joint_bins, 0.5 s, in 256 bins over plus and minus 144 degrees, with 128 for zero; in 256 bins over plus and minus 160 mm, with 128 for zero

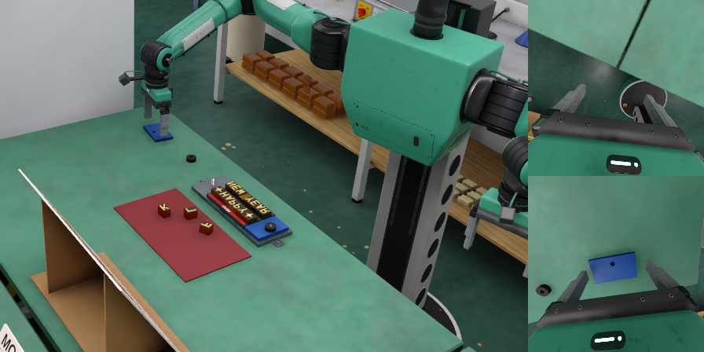R joints 84 109 -102 109 -94 73 22, 311 -653 34, 0 0 -100, -37 -93 0, 108. L joints 113 78 -101 116 -80 98 -141, 468 423 233, 0 0 -100, 0 -100 0, 110. Torso joints 586. Base. Camera 1671 721 1055, -70 -50 -52, -62 78 9

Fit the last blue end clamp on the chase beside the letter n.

128 128 128 128 128 128 128 251 128 128 128 128 128 128 128 255 128 128 128 128
